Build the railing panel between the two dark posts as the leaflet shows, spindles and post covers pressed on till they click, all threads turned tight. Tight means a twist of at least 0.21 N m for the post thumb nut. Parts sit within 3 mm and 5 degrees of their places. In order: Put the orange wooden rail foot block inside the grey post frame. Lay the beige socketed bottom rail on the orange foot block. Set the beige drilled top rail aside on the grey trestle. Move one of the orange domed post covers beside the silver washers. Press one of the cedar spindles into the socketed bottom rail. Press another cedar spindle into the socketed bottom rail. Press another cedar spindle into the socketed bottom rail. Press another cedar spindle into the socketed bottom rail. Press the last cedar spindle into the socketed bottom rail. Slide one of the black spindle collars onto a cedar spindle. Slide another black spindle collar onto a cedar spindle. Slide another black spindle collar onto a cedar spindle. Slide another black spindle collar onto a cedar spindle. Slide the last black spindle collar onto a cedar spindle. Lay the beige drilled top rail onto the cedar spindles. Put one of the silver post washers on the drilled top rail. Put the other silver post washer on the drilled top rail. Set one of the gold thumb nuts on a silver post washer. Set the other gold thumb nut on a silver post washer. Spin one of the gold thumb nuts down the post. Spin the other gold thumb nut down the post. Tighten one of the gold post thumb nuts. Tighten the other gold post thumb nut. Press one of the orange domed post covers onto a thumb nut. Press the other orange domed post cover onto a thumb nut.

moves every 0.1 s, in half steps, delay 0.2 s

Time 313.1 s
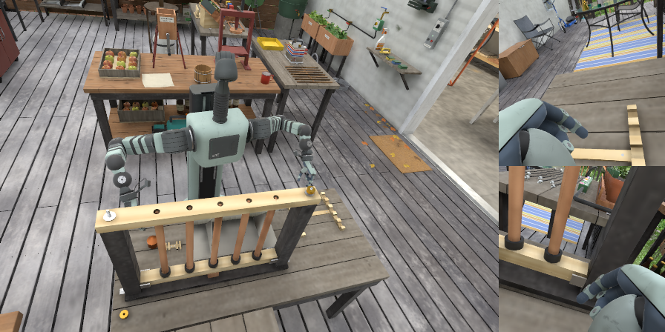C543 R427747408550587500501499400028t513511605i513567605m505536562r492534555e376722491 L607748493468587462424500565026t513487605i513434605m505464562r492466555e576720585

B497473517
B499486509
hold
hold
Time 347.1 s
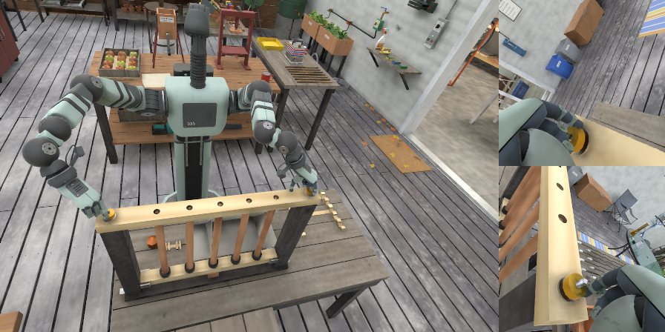C543 R418664362499600500590500455040t513505604i510579605m505537562r492534555e389618446 L569665399500600501401500517040t513495605i514421605m505464562r492466555e526614470

R518498536i504493500 L509500538i496507499
R525496528 L518500533
R528500515i502503500 L523504520i498498500
R524502504i500506500e505508491 L522504509i498495500
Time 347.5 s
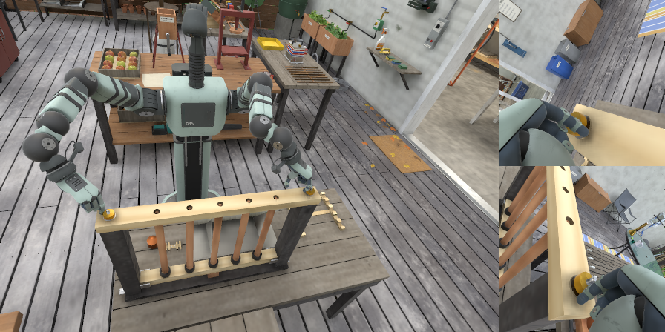C543 R416664366500600500589500455034t513505604i512567605m505537562r492534555e385615450 L565665403500600501402500518033t513495605i514433606m505464562r492466555e528610474

R520504495i499508500 L518504500i500493500
R514502491i498506500 L518502496i500491500
R512500488i498507500 L518500491i501490500
R512500483i497507500 L514500489i501491500
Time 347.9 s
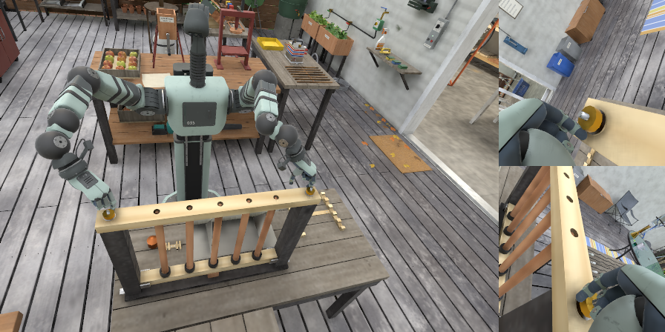C543 R422664369499600500590500456035t513505604i515568605m505537562r492534555e386615449 L570665407499600501401499516032t513495605i511435605m505464562r492466555e531609476

Ri497507499 L509502491500502500500i502492500
Ri496506499 L502502495
Ri497503499 Li501501500
Ri499499500 Li500504500
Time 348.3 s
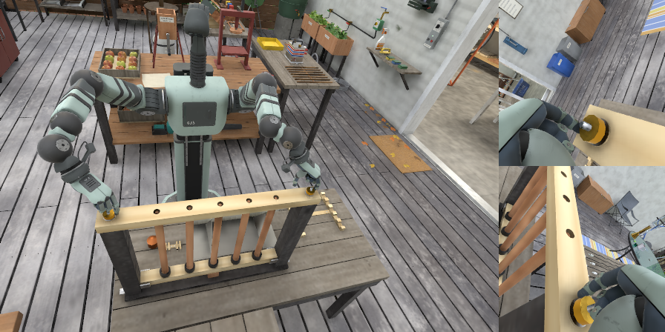C543 R424664367499600500590501456037t513505604i514573606m505537562r492534555e389617447 L573665406499600501401499516037t513495605i511425605m505464562r492466555e531611474

Ri501497500
Ri501495501 Li500505501
R497496499i502494501 L499498498
R493494490498500501500i501494501 L497498490i500504501
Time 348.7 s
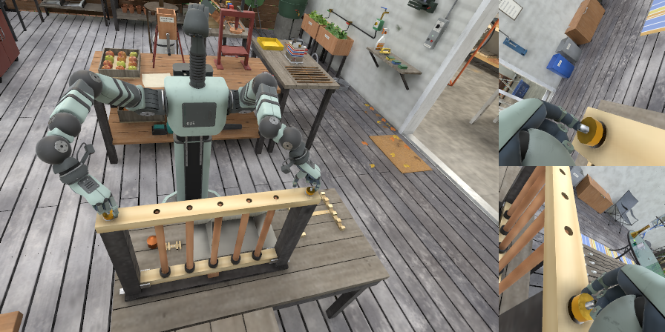C543 R423664366499600500590500456040t513505604i511578605m505537562r492534555e388616447 L573665405500600501401499517038t513495605i512423605m505464562r492466555e531610474

R489494486i501493500 L495498485i500504500
R483496484i500493500 L491498482i501505500
R479500488i499492500 L483500484i502505500
R474500493i498491500 L478498486
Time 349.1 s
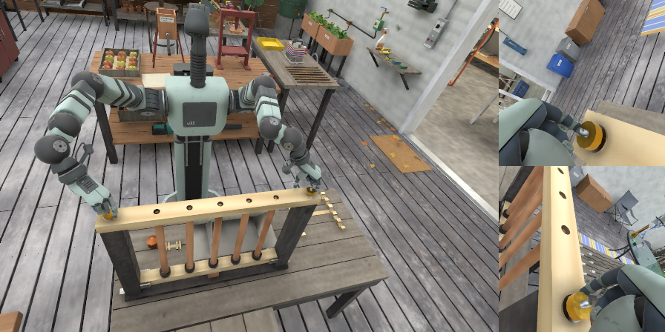C543 R423663364499600499590501456040t513505604i514577605m505537562r492534555e390617446 L573665403499600501401499516038t513495605i511425605m505464562r492466555e529613472

R471500501i498490500 L472498493498502501500i503507501
R470500508i499488501 L471498501i503509501
R474498515i499486501 L472496511i502511501
R477498522i500483501 L477496520i500510500
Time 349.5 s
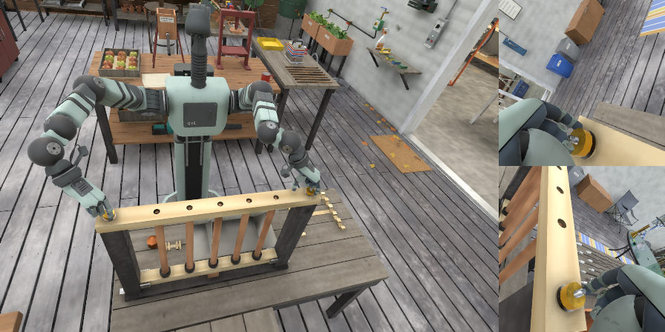C543 R421663362499600499590501456041t513505604i513580604m505537562r492534555e390619444 L571665400499600500401499517039t513495605i512421605m505464562r492466555e527615470

R482498527i501479501 L482496527i499512500
R485500534i503476501 L485494534i497514500
R491498536i504473502 L490494538i496517500
R497496539i505470501 L494494543i495519500
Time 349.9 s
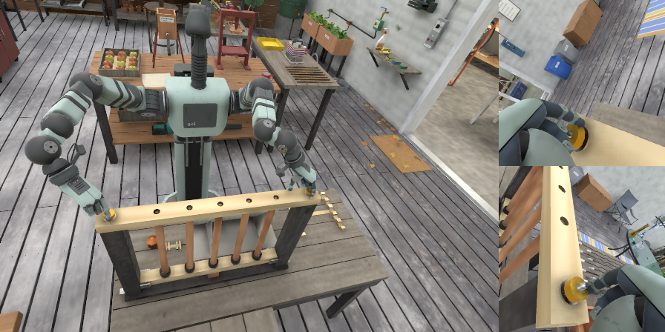C543 R419663363499600499590501456044t513505604i509585603m505537562r492534555e387617447 L568665400499600500402499518040t513495605i517420605m505464562r492466555e527612473

R499490547502500499500i506467501 L493488550i494521500
R497484557i506464500 L490482558i492523500
R495466558i507461500 L490464558i490526500
R491452549i507460499 L494444552500492500500i488529499e470500493
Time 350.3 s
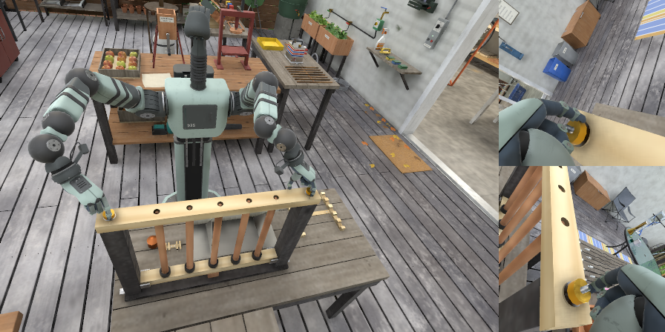C543 R419663364499600498588500453045t513505604i509587602m505537562r492534555e384614451 L568665402499600500402499520042t513495605i521417604m505464562r492466555e530607478

R507450505i505463496 L525442528i485532499e468528462
R546470449i499509501 L569466482i492516498e488576421
R563502425i497523503 L578504446i499490501m500500501e500588418
R547518441i497525503 L551522449i500484502e500554453
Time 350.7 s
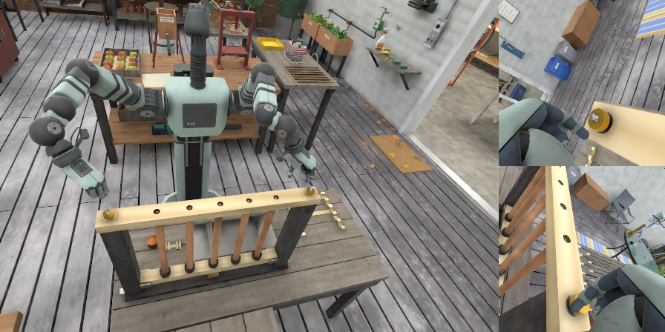C543 R419654372499600498589500454025t513505604i516548602m505537562r492534555e386611454 L568656410499600499402499519029t513495605i512441604m505464562r492466555e527604480

Li500485501
Li501492500
hold
Lt500501500i501497500m500500501
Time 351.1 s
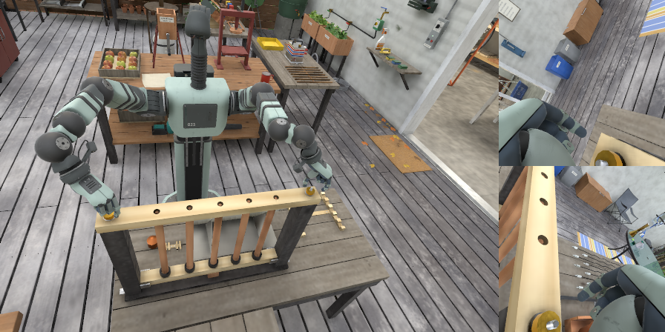C543 R429656359498600501589502455036t513505604i513570605m505537562r492534555e397617443 L579659400498600502402498518034t513494605i512432606m505464563r492466555e528615470

Lt500505500i502494500m499498513
Lt500511500i505489500m499488530
Lt500514499i505487499m500462540
Lt500511498i505491498m501450529
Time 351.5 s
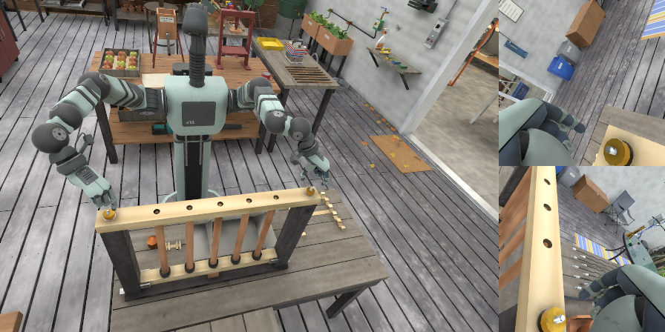C543 R426654363499600499589500455038t513505604i513573605m505537562r492534555e396617444 L577655403499600500402499518039t513496605i513425606m505464566r492466555e528614471

Li503495499m501461513
R498494510 Lm501477501
hold
hold
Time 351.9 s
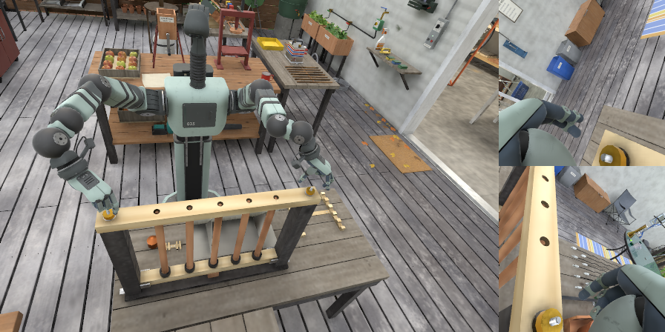C543 R427654361499600499589500455038t513505604i513573605m505537562r492534555e396616444 L578656402499600500402499518080t513509603i519413605m505419606r492466555e528614471

hold
Rt500499501i501503501m500500504
Rt500494501i503508501m499503519
Rt500489500i505510500m498521536
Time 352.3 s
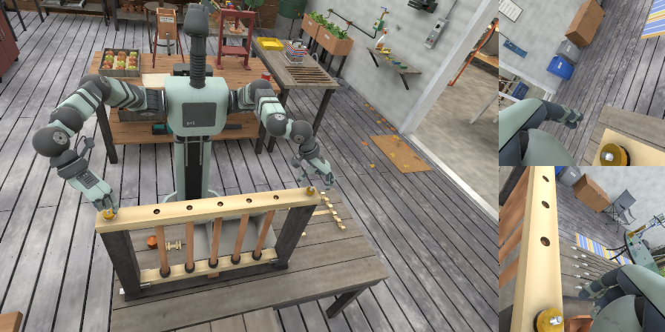C543 R427655361499600499589501455038t513505604i513573605m505537562r492534555e397617444 L578656402499600500402499518080t513510603i519411604m505411605r492466555e528615470

Rt500487498i505510499m499541537
Ri505509498m500549524
Rm502533508
Rm502518501
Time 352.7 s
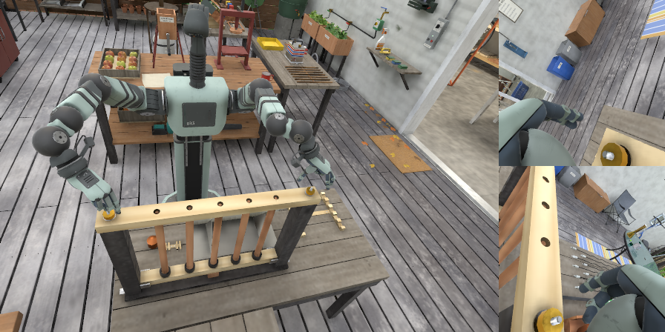C543 R427654362499600499589500455061t512495605i517583606m503553597r492534555e396617444 L578656402499600500402499518080t513510603i519411604m505411605r492466555e528614471

Rm501507500
hold
Rt500507501i500493501m500496500 Lt500492501i500502500m500503500
R502504504t500511501i500490501m500492500 L500504504t500489501i500506501m500506500
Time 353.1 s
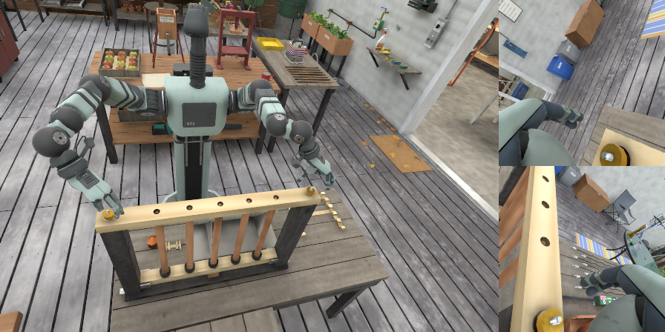C543 R427655361499600499589500455080t512490603i520589604m505588605r492534555e396617444 L578656402499600500402499518080t513510603i519411604m505411605r492466555e528614471

R502510504t500513501i500488501m500489500 L500510504t500487501i500509500m500509500
R502516504t500512500i500489500m500489500 L503518505t500488500i501509499m500511500
R503520505t500511500i500489500m500489500 L503520505500500500500t500488500m500511500
R503522505t500512500i500489500m500489500 L500522504t500488500i501506499m500512500
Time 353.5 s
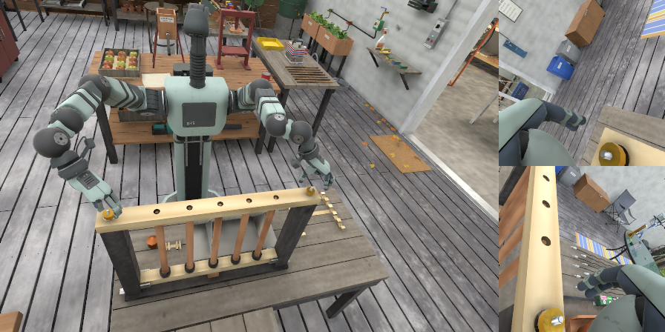C543 R427656361499600499589501455068t513500604i520580605m505582605r492534555e396617444 L577657402499600500402499518070t513500604i519418607m505416605r492466555e528614471

R503522505t500512500i500489500m500488500 L498522505t500488500i500507500m500511500
R502522504t500512500i500489500m500488500 L500524504t500488500i500510500m500512500
R502520504t500510500i500488500m500488500 L500520504500500500500t500490500i500511500m500511500
R504514505t500509500i500489500m500489500 L500516504t500491500i500511500m500512500
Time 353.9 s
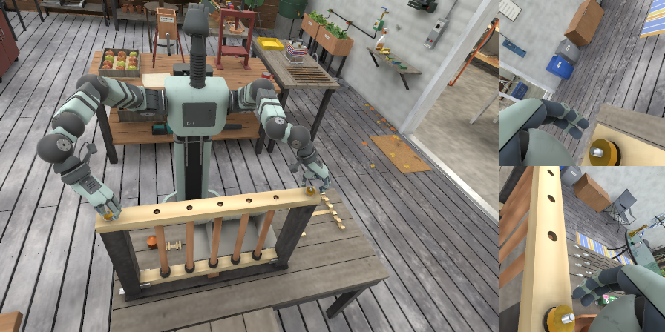C543 R427660362499600499589501455041t512513604i520566605m505568605r492534555e394617444 L577662402499600501402499518045t513487604i520428605m505430605r492466555e529614471

R503508505t501500500i500499500m500498500 L500510504t500495500i500511500m500511500
R502504504t501509498i499497499m500497498r500500499 Lt500505500i500511500m500505500
Rt503520493i498492497m500493496r500500498 L502504504t501495499i499501500m500502499
R502502504t503526490i498488496m499489495 Lt502482494i499504498m500506496r500500498
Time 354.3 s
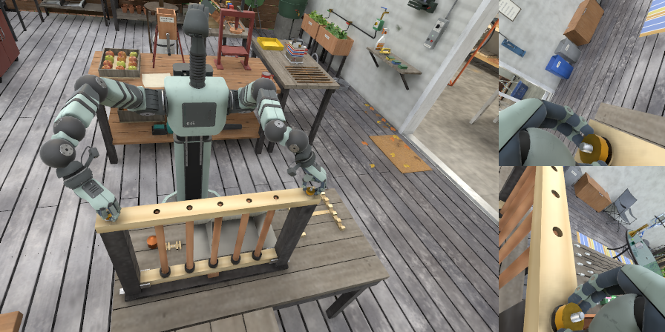C543 R428663362499600499589500455024t512520605i520557606m505557606r492534555e393618444 L577665402499600501402499518025t512478604i520439605m505442605r492466555e530614472

Rr500500497 Lt503472490i498509496m499511494
Rt503526490i499486496m500488496 Lt503475491i498511496r500500497
Rr500500498 Lt502484495i499509498m500510497
Rm500488496r500500498 Lt503482494i499510497m500511496r500500498
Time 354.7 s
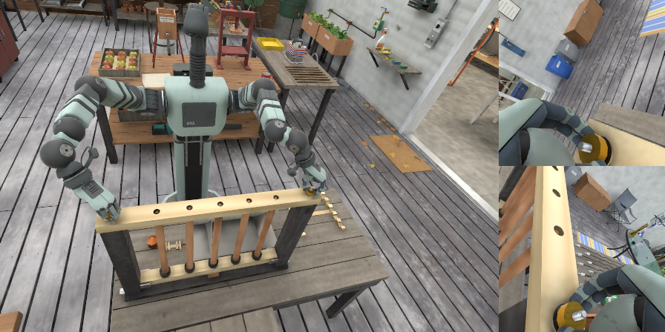C543 R427664362499600499589500455021t512523604i520557605m505557604r492534553e393618444 L577665402499600501402499518021t512476604i520442605m505443605r492466554e531614472

Rr500500498 Lt504480493i499511497r500500498
Lt503483495i499509498m500510497r500500498
Rt504526490r500500498 L502500504r500500498
Lr500500498
